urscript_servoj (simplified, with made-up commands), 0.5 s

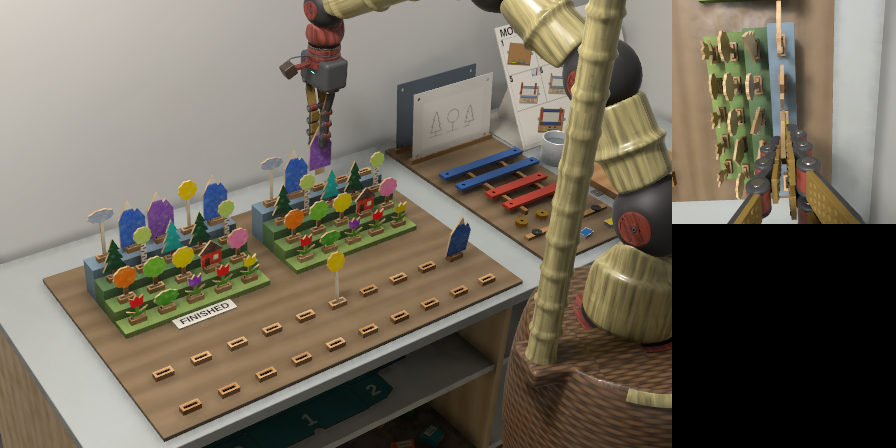R joints -28 36 19 63 0 62 99, 676 341 200, -1 0 -100, 95 32 -1, 3. Torso joints 258. Base. Camera -1031 849 1155, 80 -26 -55, -28 -96 4
servoj([-0.4836, 0.6365, 0.3238, 1.1042, 0.0044, 1.0759, 1.7220])
rq_move(249)
set_torso([0.258])
set_base([0.000, 0.000, 0.0000])

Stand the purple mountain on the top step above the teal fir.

servoj([-0.4844, 0.6484, 0.3391, 1.1091, 0.0047, 1.0377, 1.7231])
rq_move(255)
